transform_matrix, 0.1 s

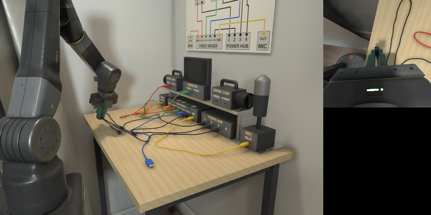R 265 424 59, -20 41 -89, 90 43 0, 11. Base. Camera 207 -629 375, 30 91 -27, 95 -32 -3
matrix: -0.386 0.901 -0.200 0.265 0.803 0.435 0.407 0.424 0.453 -0.004 -0.891 0.059; gripper: 0.011
base: 0.000 0.000 0.000

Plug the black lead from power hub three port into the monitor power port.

matrix: -0.287 0.946 -0.150 0.285 0.844 0.324 0.427 0.416 0.453 -0.004 -0.891 0.089; gripper: 0.000
